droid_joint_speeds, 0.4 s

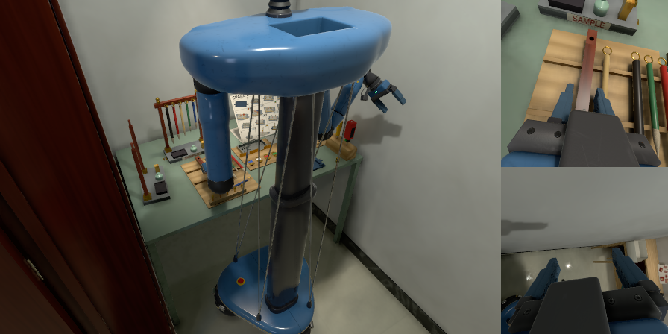R joints 80 10 133 -45 -107 -32, -2 -636 1222, -61 -47 -64, -71 -3 70, 94. L joints -20 -19 93 -26 -34 37, 439 144 852, 70 1 -71, 1 -100 0, 38. Torso joints 822. Base. Camera -793 554 1851, 69 -38 -61, -49 -87 -1

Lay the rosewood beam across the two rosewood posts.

[0.00, 0.00, 0.00, 0.00, 0.00, 0.00, 0.00, 0.01, 0.04, -0.08, -0.03, 0.05, 0.03, 1.00, 0.000, 0.000, 0.000, 0.000]
